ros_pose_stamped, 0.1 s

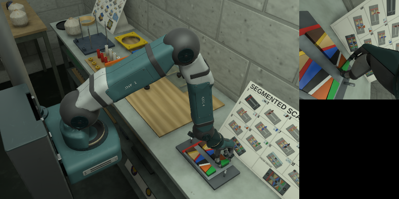R 534 -188 37, -3 -29 -96, 100 1 -4, 24, tips 16 19 124, 16 71 126, 6 45 64. Base. Camera -55 -600 939, 38 65 -65, 86 -52 -2
pose: {position: {x: 0.5338, y: -0.1878, z: 0.0373}, orientation: {x: 0.693, y: 0.706, z: -0.116, w: 0.091}}
gripper: {position: 0.0241}
thumb: {thumb_x: 0.0156, thumb_y: 0.0187, thumb_z: 0.1245}
index: {index_x: 0.0156, index_y: 0.0712, index_z: 0.1256}
middle: {middle_x: 0.0065, middle_y: 0.0445, middle_z: 0.0637}
base: {forward: 0.0000, left: 0.0000, turn_left: 0.000}

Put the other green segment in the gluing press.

pose: {position: {x: 0.5326, y: -0.1876, z: 0.0363}, orientation: {x: 0.695, y: 0.702, z: -0.105, w: 0.117}}
gripper: {position: 0.0091}
thumb: {thumb_x: 0.0154, thumb_y: 0.0271, thumb_z: 0.1233}
index: {index_x: 0.0163, index_y: 0.0641, index_z: 0.1243}
middle: {middle_x: 0.0065, middle_y: 0.0446, middle_z: 0.0636}
base: {forward: 0.0001, left: 0.0000, turn_left: 0.000}
